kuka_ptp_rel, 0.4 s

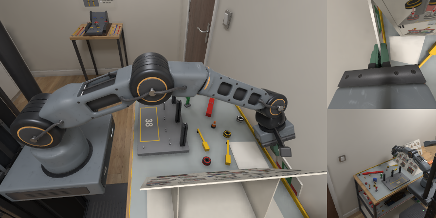R joints 0 61 51 -22 45 106, 754 -52 136, 41 -26 -87, -90 1 -43, 3. Torso joints 572. Base. Camera 347 -345 609, 7 74 -67, 100 -9 1

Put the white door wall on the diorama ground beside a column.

PTP_REL {A1 -5.36, A2 -10.63, A3 6.85, A4 0.40, A5 0.59, A6 4.03}
GRIP(0.0)
